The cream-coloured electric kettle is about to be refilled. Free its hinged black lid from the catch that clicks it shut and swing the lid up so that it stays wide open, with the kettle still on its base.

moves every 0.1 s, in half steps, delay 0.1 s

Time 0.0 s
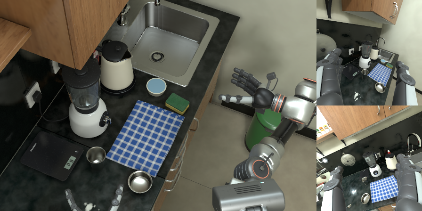C556 R570794472410507543543532584126t500425645i523574647m500574647r477574647e653852493 L464808381484507598598493517126t500576645i523426647m500426647r477426647e454873282

hold
B500498502
B500491509
B500482518
B500472527
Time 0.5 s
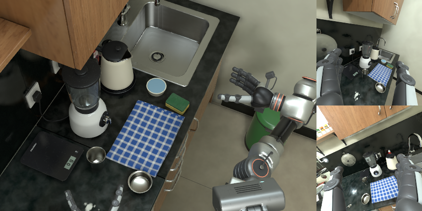C556 R568794474409507541541532586126t500425645i523574647m500574647r477574647e651852498 L464808381481507598598493519126t500576645i523426647m500426647r477426647e457873282

B499464535
B497456542
B496450548
B494444553
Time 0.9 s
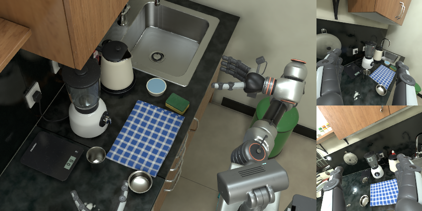C556 R561794488405507529530532590126t500425645i523574647m500574647r477574647e640852522 L470808383469507595595493531126t500576645i523426647m500426647r477426647e475873284

B491440558
B487437561
B483435563
B481435563
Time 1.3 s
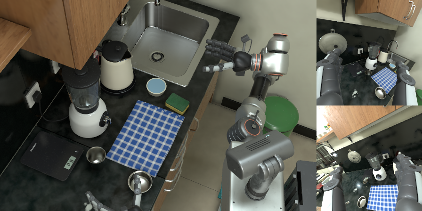C556 R552794507401507511512532594126t500425645i523574647m500574647r477574647e623852554 L482808386452507587587493548126t500576645i523426647m500426647r477426647e505873290

B478438562
B476441560
B475446557
B474452552
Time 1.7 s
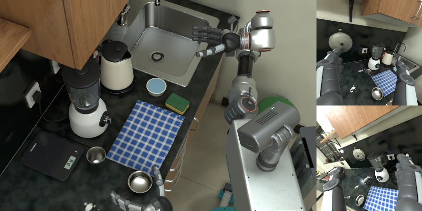C556 R544794521401507492495532595126t500425645i523574647m500574647r477574647e605852581 L498808390437507577577493564126t500576645i523426647m500426647r477426647e539873299

B476458546
B478465540
B481473533
B486480525
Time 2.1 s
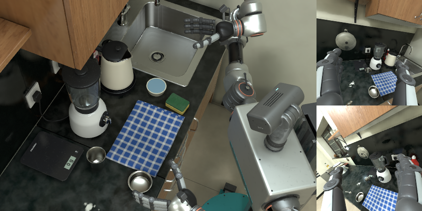C556 R540794529402507479483532593126t500425645i523574647m500574647r477574647e593852596 L511808393427507568568494573126t500576645i523426647m500426647r477426647e563873308

B490487516
B495495507
hold
hold
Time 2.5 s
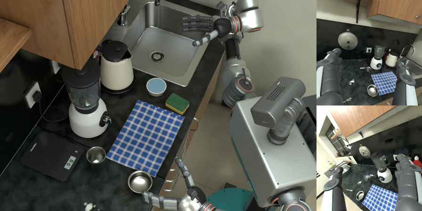C556 R539794530403507477480532593126t500425645i523574647m500574647r477574647e590852599 L514808393425507566566494575126t500576645i523426647m500426647r477426647e569873310

hold
hold
hold
hold
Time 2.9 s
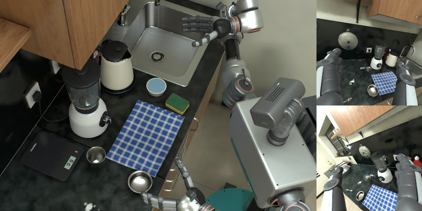C556 R539794530403507477480532593126t500425645i523574647m500574647r477574647e590852599 L514808393425507566566493575126t500576645i523426647m500426647r477426647e568873310

hold
hold
Ri500504499r500504499
Ri500512494r500512494
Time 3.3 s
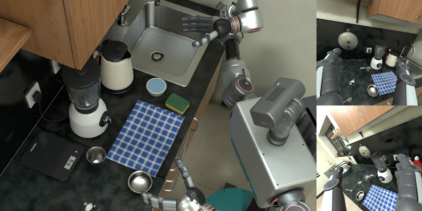C556 R539794530403507477480532593126t500425645i523574647m500574647r477574647e590852599 L514808393425507566566493575126t500576645i523426647m500426647r477426647e568873310

Ri500518490r500518490
Ri500519489r500519489
Ri500515491r500515491
Ri500511492r500511492
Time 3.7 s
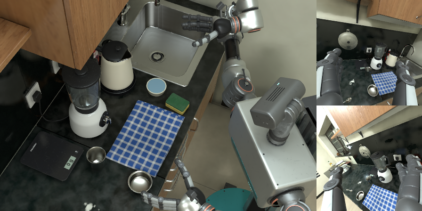C556 R539794530403507477480532593126t500424645i523595636m500574647r477595636e590852599 L514808393425507566566493575126t500576645i523426647m500426647r477426647e569873310

Ri500508494r500508494
hold
Rt500502500m500499500
R489510509502502496500t500507500m500493500
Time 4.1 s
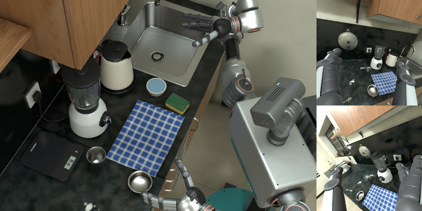C556 R539794530403507477480532593126t500425645i523602630m500574647r477602630e590852599 L514808393425507566566493575126t500576645i523426647m500426647r477426647e569873310

R477522520502504490500t500512500m500488500
R465534530504506483500t500511500m500489500
R455544536506508479500t500510499m500490499
R446550541505510475500t500508499m500489499
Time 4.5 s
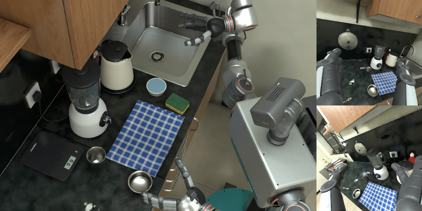C556 R532801536404519481487531594106t500437645i523602629m500560647r477602629e595855599 L514808393425507566566493575126t500576645i523426647m500426647r477426647e569873310

R441554545505510472500t500506500m500489500
R438556545507510471500t500506500m500488500
R437556546508512469500t500506500m500489500
R437554543508512469500t500508500m500495500
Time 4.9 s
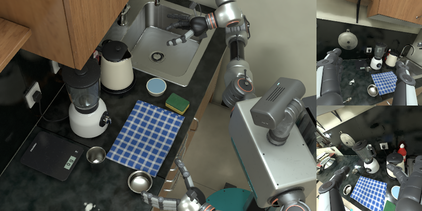C556 R518814546409540489501528596086t500443645i523602629m500547647r477602629e598854598 L514808393425507566566493575126t500576645i523426647m500426647r477426647e569873310

R436552542508512469500t500509500m500495500e473476502
R436550539508512469500t500509500e459476501
R435550538510512468500t500504500
R435548535510514468500t500508500i500497502m500482498r500497502
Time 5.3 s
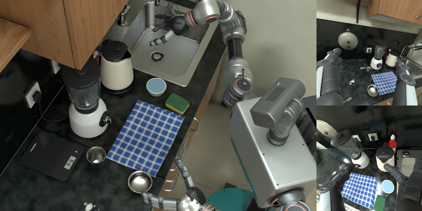C556 R505826555421561499515520597074t500452645i523602629m500543647r477602629e591849599 L514808393425507566566493575126t500576645i523426647m500426647r477426647e568873310

R437546531508514469500t500500499i500501500m500499500r500501500
R437542528508512469500t500503500m500502500
R437540528509512471500t500502500
R441536524508512472500
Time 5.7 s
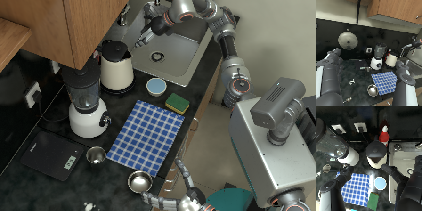C556 R491836563438578510527510596069t500454645i523602629m500540646r477602629e576845597 L514808393425507566566493575126t500576645i523426647m500426647r477426647e568873310

R449530517508510475500
R459522511507508481500
R470516508505506485500
R483510504503504492500
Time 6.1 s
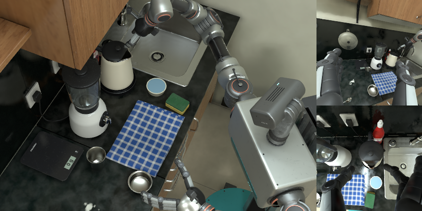C556 R482842566452586516533501594069t500456645i523603629m500542646r477603629e562845594 L514808393425507566566493575126t500576645i523426647m500426647r477426647e568873310

hold
hold
hold
hold
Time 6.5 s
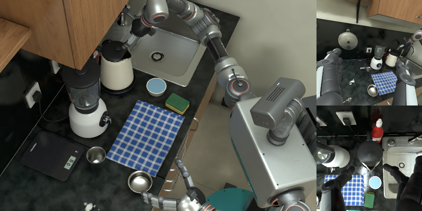C556 R482842566453586517534500594068t500456645i523603629m500542646r477603629e561845594 L514808393425507566566493575126t500576645i523426647m500426647r477426647e568873310

R485526507t500504500m500495500
R470552515t500510500m500490500
R463568518499502498500t500512500m500488500
R460574518t500512500m500488500
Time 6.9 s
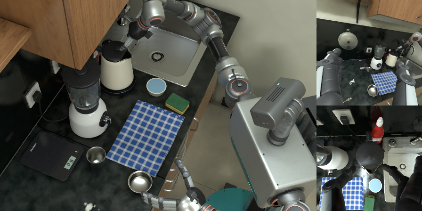C556 R476852569453587517535500594055t500462645i523603629m500534647r477603629e564846595 L514808393425507566566493575126t500576645i523426647m500426647r477426647e568873310

R465566514t500512500m500488500
R474550509501500502500t500512500m500488500
R484532506t500513500m500488500
R490518503t500513500m500489500
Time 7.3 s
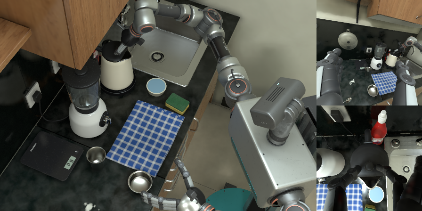C556 R470863571453587518535500594029t500475645i523603629m500521647r477603629e565846595 L514808393425507566566493575126t500576645i523426647m500426647r477426647e568873310

Rt500504499i500499501m500496499r500499501
Rt500505498i500496504m500491497r500496504
R500502500t500508496i500494505m500485493r500494505
Rt500505498i500494505m500491497r500494505
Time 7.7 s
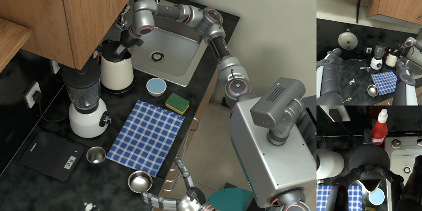C556 R470864572453587518535500594018t500481644i523600631m500517646r477600631e566846595 L514808393425507566566493575126t500576645i523426647m500426647r477426647e568873310

Rt500506498i500494505m500491497r500494505
Rt500506498i500494505m500489496r500494505
Rt500508497i500493505m500486495r500493505
R500496500t500510497i500493505m500484494r500493505
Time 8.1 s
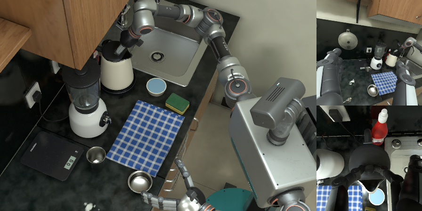C556 R470864572453587517535500594018t500481644i523593637m500516646r477593637e566846595 L514808393425507566566493575126t500576645i523426647m500426647r477426647e568873310

R497492500499500496500t500511496i500496503m500482493r500496503
R496484501498500494500i500495503r500495503
R494480502499500493500t500509497i500497502m500485494r500497502
R490474503498500491500t500505499i500499501m500491497r500499501
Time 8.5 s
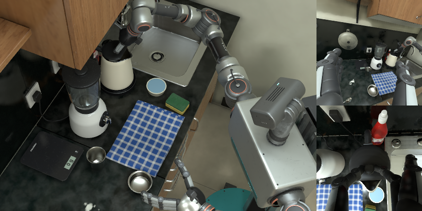C556 R469862572457589516535500594016t500482644i523587641m500516646r477587641e562846594 L514808393425507566566493575126t500576645i523426647m500426647r477426647e568873310

R484468506495500488500t500504499i500499500m500493497r500499500
R480468507497500487500t500505499i500500499m500491497r500500499
R477470507497500487500t500507498i500501499m500489496r500501499
R475474508497500487500t500509497m500487495
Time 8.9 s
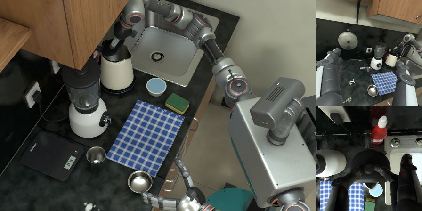C556 R464855574465593512535501594017t500481645i523583643m500516646r477583643e550848589 L514808393425507566566493575126t500576645i523426647m500426647r477426647e568873310

R474476509497500487500t500509497m500485494e451488471
R471478509498500489500t500510496m500484493
R468480509498500489500t500511496m500483493e458474470
R468484509498500489500t500512496m500482493e458466470
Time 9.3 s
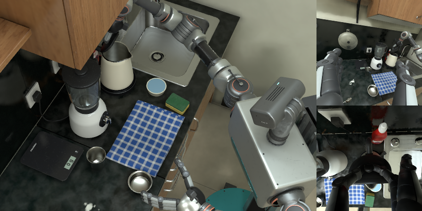C556 R458851576475596508535501594013t500483644i523584643m500514646r477584643e539844583 L514808393425507566566493575126t500576645i523426647m500426647r477426647e569873310

R469486510498500489500e471464472
R474490509498500491500e474468475
R480492507500500494500t500510496m500482492e480476480
R485494505502500496500
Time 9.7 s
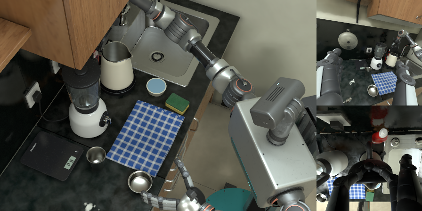C556 R452850578482598506535500594010t500485644i523584643m500513646r477584643e533837577 L514808393425507566566493575126t500576645i523426647m500426647r477426647e568873310

R490496503500500497500
Rt500509497m500484493
R499496498t500508497m500485493
hold
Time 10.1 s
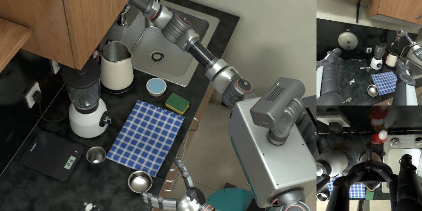C556 R451850578484599506535500594010t500485644i523584643m500513646r477584643e531836576 L514808393425507566566493575126t500576645i523426647m500426647r477426647e569873310

Rt500507498m500486494
Rt500505499i500504498m500490496r500504498
R500494500t500502500i500501499m500496499r500501499
R500492500t500499500i500499500m500501500r500499500
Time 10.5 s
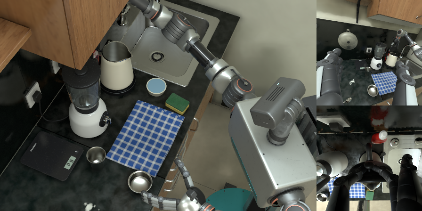C556 R451850579484599506535500594011t500485645i523586642m500513647r477586642e531836576 L514808393425507566566493575126t500576645i523426647m500426647r477426647e569873310

R499492498t500499499i500499501r500499501
R500490497t500498499i500497502m500502499r500497502
R500490500t500498499m500501499
R498490501t500493500i500506496m500506499r500506496
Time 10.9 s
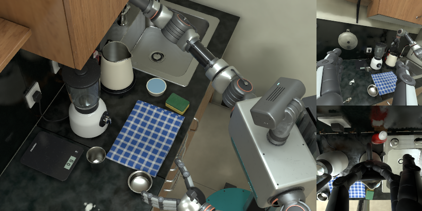C556 R451848578484598506535500594015t500483644i523583644m500516646r477583644e530835575 L514808393425507566566493575126t500576645i523426647m500426647r477426647e569873310

R498484501502500506500t500487501i500513491m500513500r500513491
R500476500505500512500t500483501i500512492m500517500r500512492e518494511
R504466499506500519500t500480500i500509493m500518500r500509493
R509460498508500525500t500479500i500508493m500518500r500508493
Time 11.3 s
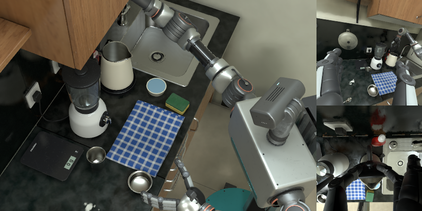C556 R451842578475596509535500594045t500469645i523595635m500531647r477595635e533834577 L514808393425507566566493575126t500576645i523426647m500426647r477426647e569873310

R515462495511500528500t500479500i500504496m500519500r500504496
R520466493512500529500i500509493m500515500r500509493
R535472488510500531500t500490500
R548478482509500529500
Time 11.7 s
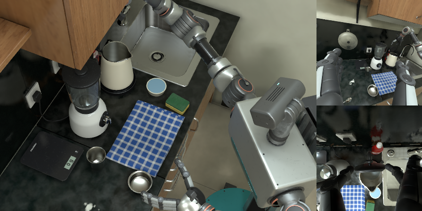C556 R455834577454587518535499594082t500450645i523599632m500549647r477599632e543838584 L514808393425507566566493575126t500576645i523426647m500426647r477426647e569873310

R567486477505500522500i500504496r500504496
R579492472502498511500r500502498
R585496470501498504500
R586500468i500502498r500503497
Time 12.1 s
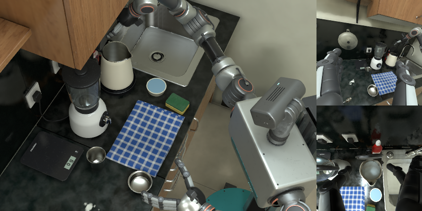C556 R472832571444580521535500594085t500448645i523600632m500550647r477600631e555843591 L514808393425507566566493575126t500576645i523426647m500426647r477426647e569873310

R583502471
R571504476i500503498
R548504482
R528504489i500504497
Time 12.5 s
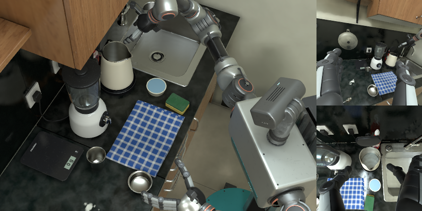C556 R487833565444580521535500594085t500448645i523601631m500550647r477601631e561845594 L514808393425507566566493575126t500576645i523426647m500426647r477426647e569873310

R518502493i500502498
R517500496e504500502
R517500496e504500502
Ri500502498e501500502
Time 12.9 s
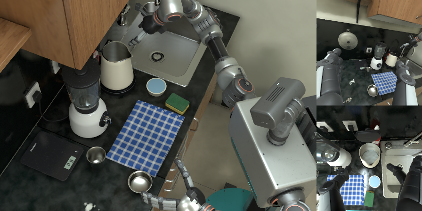C556 R491833564444581521534500594085t500448645i523601631m500550647r477601631e563845594 L514808393425507566566493575126t500576645i523426647m500426647r477426647e569873310

R502500499e500500497
Re499498498
Re500498500
Re500500500
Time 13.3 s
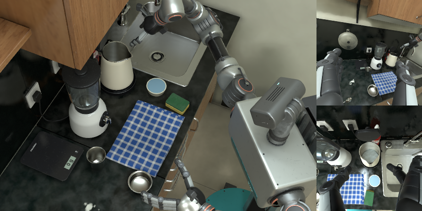C556 R491833563445581520534500594085t500448645i523601631m500550647r477601631e563845594 L514808393425507566566493575126t500576645i523426647m500426647r477426647e569873310

hold
hold
hold
hold
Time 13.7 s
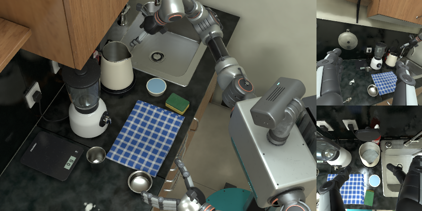C556 R491833564445581520534500594085t500448645i523601631m500550647r477601631e563845594 L514808393425507566566493575126t500576645i523426647m500426647r477426647e569873310

hold
hold
hold
hold
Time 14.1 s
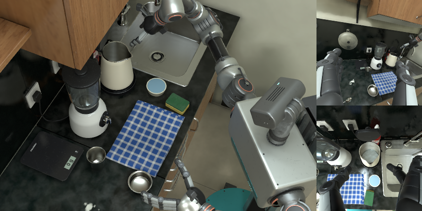C556 R491833563445581520534500594085t500448645i523601631m500550647r477601631e563845594 L514808393425507566566493575126t500576645i523426647m500426647r477426647e569873310

done
